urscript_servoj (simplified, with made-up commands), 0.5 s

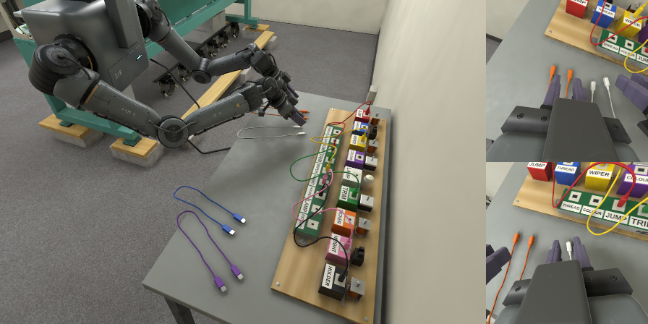R joints 48 -8 -46 63 -16 -61 47, 689 132 83, 67 24 -70, 34 -94 0, 27. L joints 25 22 -9 100 -48 -70 65, 648 266 91, 71 4 -70, 6 -100 0, 27. Torso joints 386. Base. Camera 693 -810 734, -18 70 -69, 97 24 0
right: servoj([0.8448, -0.1395, -0.7997, 1.1050, -0.2806, -1.0688, 0.8202])
right: rq_move(182)
left: servoj([0.4369, 0.3783, -0.1496, 1.7453, -0.8385, -1.2259, 1.1264])
left: rq_move(182)
set_torso([0.386])
set_base([0.000, 0.000, 0.0000])

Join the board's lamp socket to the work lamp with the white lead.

right: servoj([0.8684, -0.1613, -0.8026, 1.0369, -0.2729, -1.0428, 0.8096])
left: servoj([0.4539, 0.3840, -0.1691, 1.7086, -0.8134, -1.2070, 1.1149])
